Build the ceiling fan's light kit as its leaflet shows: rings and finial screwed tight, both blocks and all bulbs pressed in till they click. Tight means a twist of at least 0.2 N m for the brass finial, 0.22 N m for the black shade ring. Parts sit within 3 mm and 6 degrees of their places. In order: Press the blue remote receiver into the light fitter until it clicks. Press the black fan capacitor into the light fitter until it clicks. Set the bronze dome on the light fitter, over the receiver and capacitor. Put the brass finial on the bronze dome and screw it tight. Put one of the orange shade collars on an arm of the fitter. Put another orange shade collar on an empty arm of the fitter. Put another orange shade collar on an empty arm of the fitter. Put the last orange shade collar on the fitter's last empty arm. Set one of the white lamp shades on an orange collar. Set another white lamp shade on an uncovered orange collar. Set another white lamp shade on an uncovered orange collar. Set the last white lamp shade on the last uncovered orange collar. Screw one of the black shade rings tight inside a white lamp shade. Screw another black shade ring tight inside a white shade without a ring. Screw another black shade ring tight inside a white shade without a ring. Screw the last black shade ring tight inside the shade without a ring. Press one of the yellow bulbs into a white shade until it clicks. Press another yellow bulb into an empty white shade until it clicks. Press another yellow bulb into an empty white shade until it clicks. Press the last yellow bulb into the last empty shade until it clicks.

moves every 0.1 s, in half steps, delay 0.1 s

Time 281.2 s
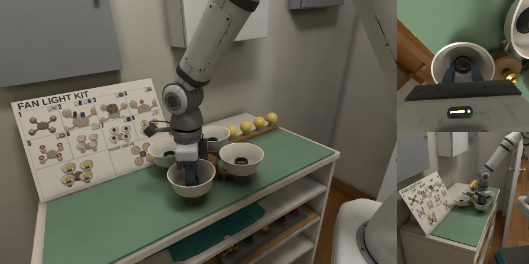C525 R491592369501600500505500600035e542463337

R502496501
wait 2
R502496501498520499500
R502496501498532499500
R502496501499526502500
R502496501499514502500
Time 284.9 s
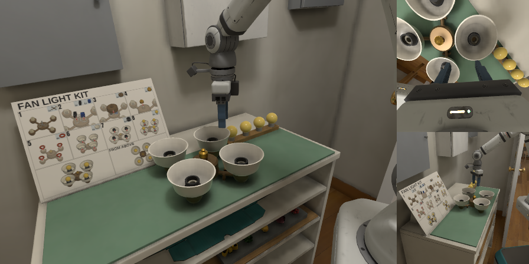C525 R517569412500600499521501598058e560460347

R565528611
R565528611
R563532606
R557538594
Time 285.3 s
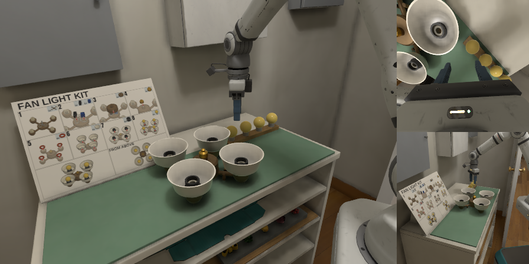C525 R532574436500600499521501598058e562467363

R539542565
R519540532
R507528509
R501514503
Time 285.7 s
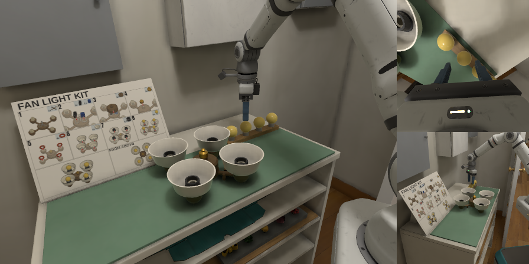C525 R540582450500600499521501598058e564474375

R500506500
hold
hold
hold
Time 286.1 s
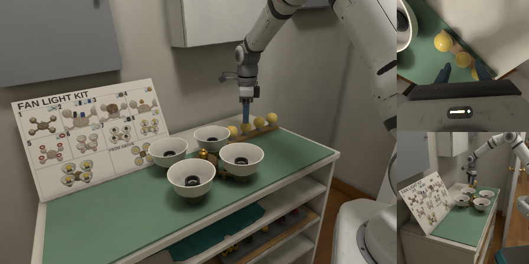C525 R541584450500600500521500598058e564475376

hold
R500522500500502500500
R500544500
R499552502
R500542500
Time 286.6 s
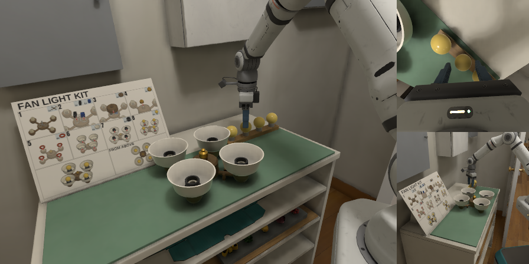C525 R540590450500600500522500598058e563477377

R501524498
hold
R500500500
hold
R500498500499500502460
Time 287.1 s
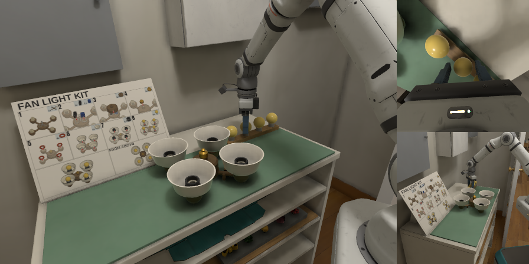C525 R540594450500600500522500598058e562479380

R500500500499500502460
R500500500500500500460
R500500500501500498460
R500498500500500500460
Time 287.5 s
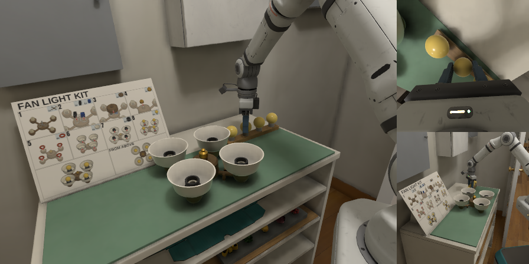C525 R540595450500600500522500598044e562479380

R500498500500500500490
R500500500500500500490
R500500500500500500490
hold
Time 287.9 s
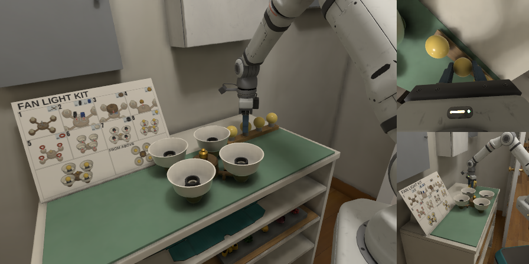C525 R540594450500600500522500598043e562479380

hold
hold
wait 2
R500474500
R499446497
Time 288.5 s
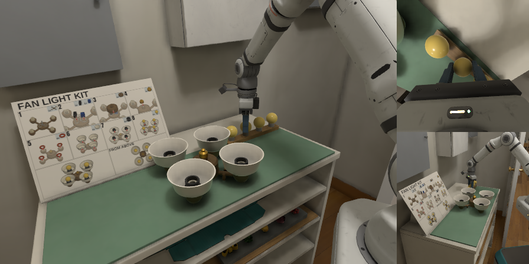C525 R540594450500600499522500598043e562479380

R489420491
R475408483
R451414468500502500500
R431432453
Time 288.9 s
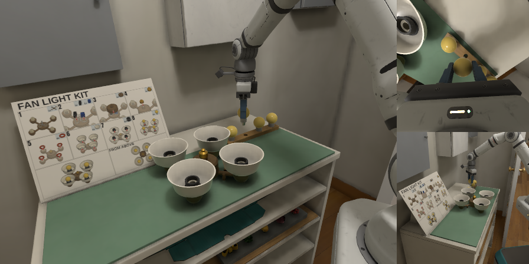C525 R537577448500600500522500597043e563473373

R416454442
R408472436
R403482432497502501500
R401486431
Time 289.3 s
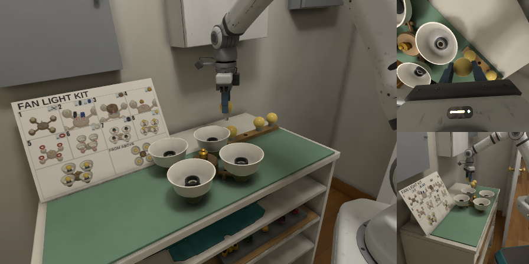C525 R518568435500600500523500597043e558468363

R403486432500502500500
R403486432500502500500
R402486434
R402490434499502502500
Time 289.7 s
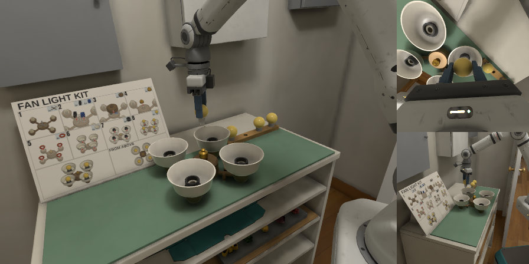C525 R497565420501600500525500597043e550466356

R406500435
R411512438
R428536449
R448554464499502502500
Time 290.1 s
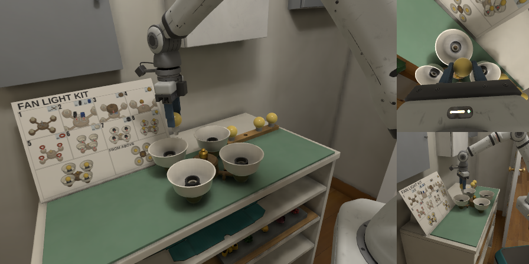C525 R477566407500600500526500597043e541468351

R474552480
R490536493
R498520499
R502514501
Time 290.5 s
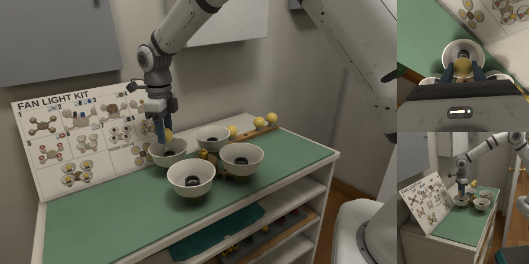C525 R472576403500600500527500596043e535472352

R502510501
R502506501
R500504500
hold
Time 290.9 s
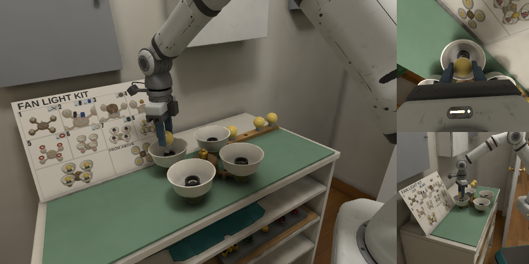C525 R472578403499600500526500596043e534473352

hold
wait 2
R504510500501500498500
R507518499
R505516498
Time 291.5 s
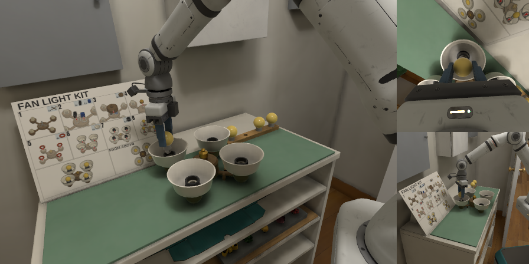C525 R472579403500600500526500596043e534473353

R502508501
R500510500
R500514500
R500510500
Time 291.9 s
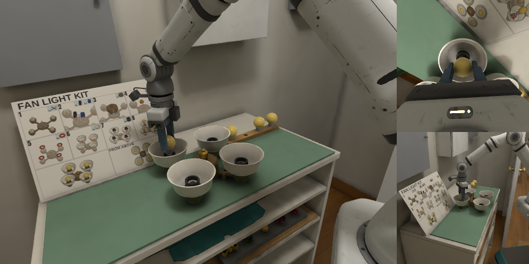C525 R473582403500600500526500596043e533474353

hold
hold
R500508500
R500516500
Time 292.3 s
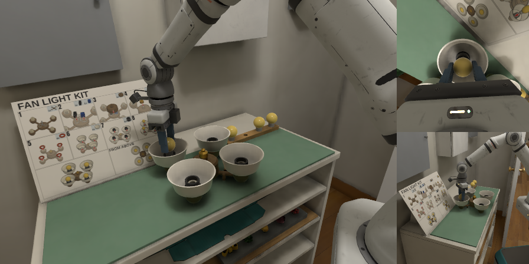C525 R472583403500600500526500596043e533474354

R500516500
R500514500
R500520500
R500524500499500497500
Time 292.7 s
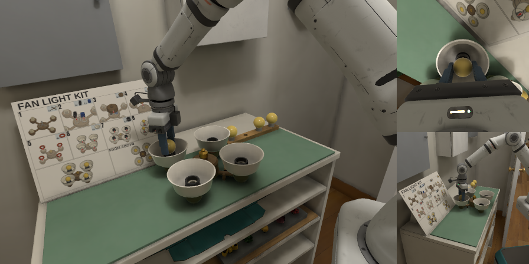C525 R473585403500600500526500596043e532475354

R500524500
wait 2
R500516500
R500508500
R500502500
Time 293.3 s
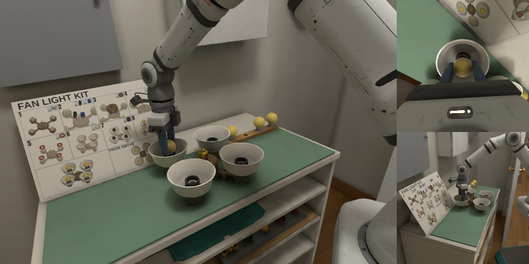C525 R473585403500600500526500596043e532475354

R500496500
R500494500
hold
hold
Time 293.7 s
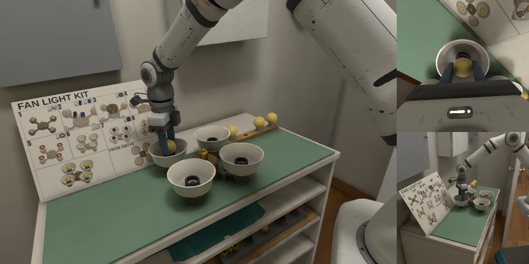C525 R473585403501600500526500596043e532475354

R500494500500500500515
hold
hold
hold
hold
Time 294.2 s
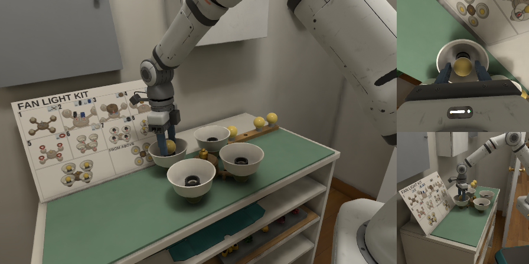C525 R473584403501600500526500596058e532475354

hold
hold
hold
R500474500
R502446501
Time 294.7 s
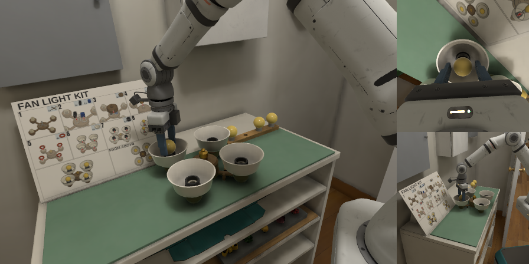C525 R473584403501600500526500596058e532475354

R510424507
R525420517500498500500
R553442538500494500500
R578472558500492500500
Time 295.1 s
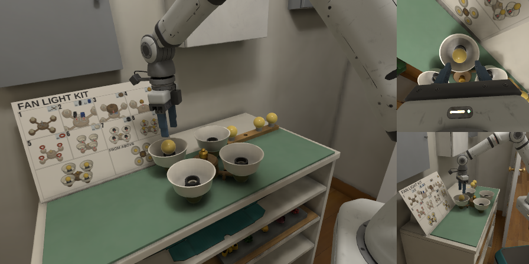C525 R476568406501600500525500597058e538470351

R591502568500492500500
R594520569500492500500
R594526569500492500500
R596528570500492500500
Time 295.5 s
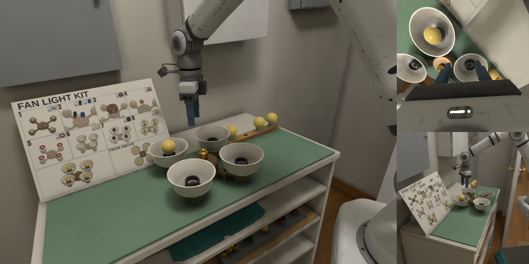C525 R496569420500600500519500598058e547468355

R595528572502492501500
R594528569503492499500
R588534564501492498500
R576538557500492500500
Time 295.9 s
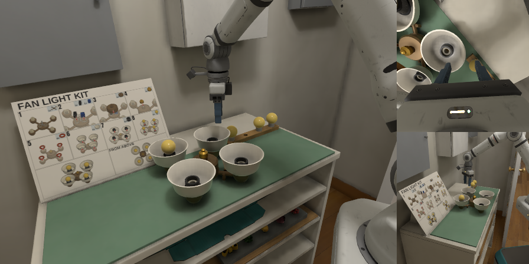C525 R516576435500600500513500599058e554469364

R550540537
R525536517
R507524505501498498500
R501512503
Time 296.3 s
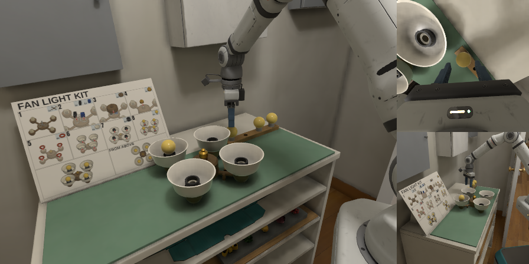C525 R526584442500600499510501599058e557473371

hold
hold
hold
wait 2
R501520498500502500500
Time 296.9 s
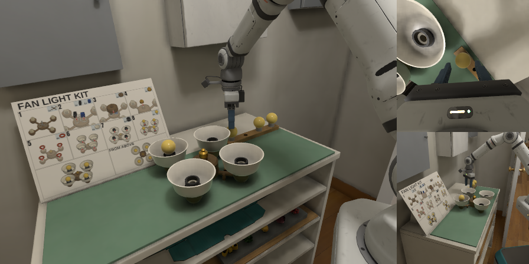C525 R526585442500600500510500600058e557474372

R501542498
R500548500
R500538500
R501522498
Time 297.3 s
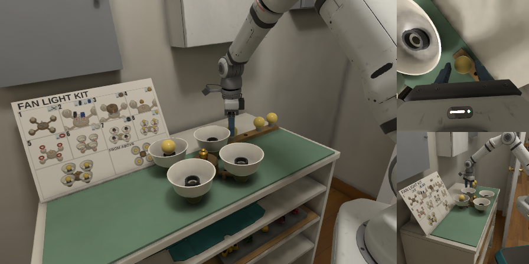C525 R526592442500600500510500599058e556477374

hold
hold
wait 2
R499500502500500500460
R500500500500500500460
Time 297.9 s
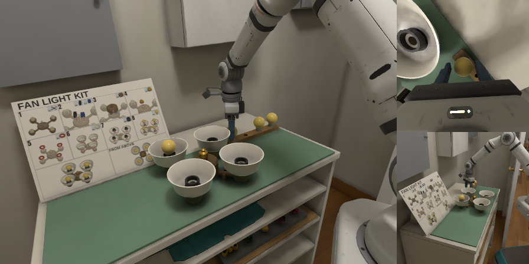C525 R526594442500600500510500599058e555478375

R500500500500500500460
R500498500500500500460
R500498500500500500460
R500500500500500500490
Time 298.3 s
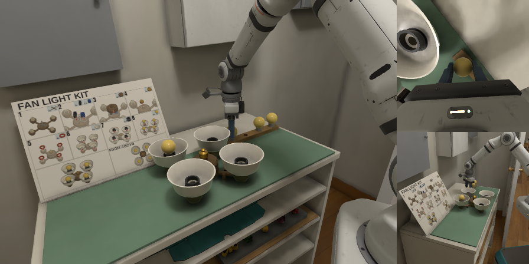C525 R526594442500600500510500599043e555478376

R500500500500500500490
R500500500500500500490
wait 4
R500474500
R500446500
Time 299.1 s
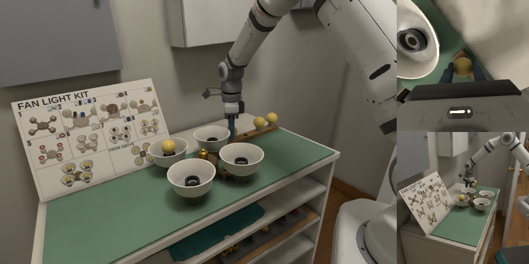C525 R526594442500600500510500599043e555478376

R498418495
R490404487
R474402474
R460412457500502500500
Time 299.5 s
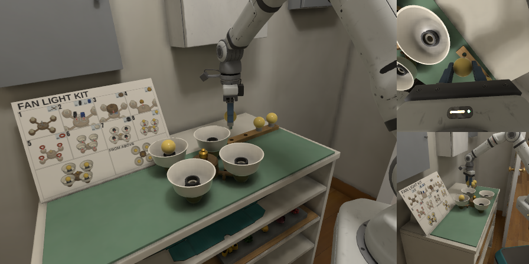C525 R524576440500600500511500599043e558472369

R442442438
R431476427
R438520436498502499500
R453550453
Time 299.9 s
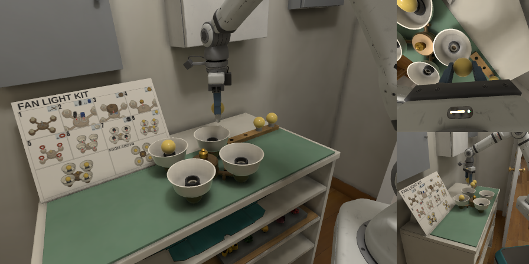C525 R511566427500600501512499599043e556465357

R475552476
R491534492
R501520498
R500516500
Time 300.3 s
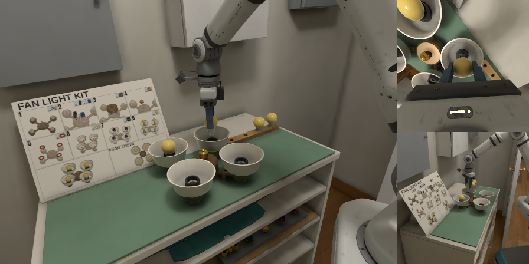C525 R506575422500600500512500599043e551467358

R500512500
R500506500
hold
R500500500
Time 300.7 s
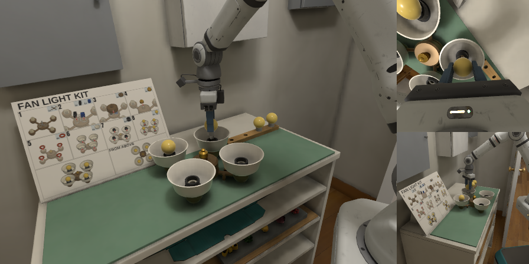C525 R506578422500600500512500599043e551468359

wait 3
R502510496
R502518494
R502516496
R501510498
